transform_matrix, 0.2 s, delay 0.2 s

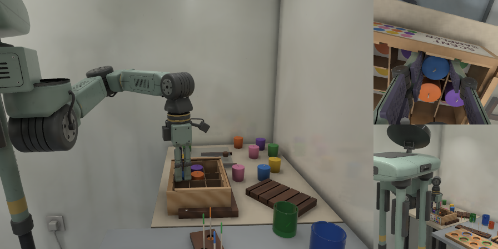R 548 -14 62, 0 0 -100, 19 98 0, 37. Base. Camera 301 -653 386, 37 89 -26, 92 -40 -4
matrix: -0.982 0.191 -0.002 0.548 0.191 0.982 -0.002 -0.014 0.001 -0.002 -1.000 0.062; gripper: 0.037
base: 0.000 0.000 0.000

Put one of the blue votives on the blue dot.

gripper: 0.052
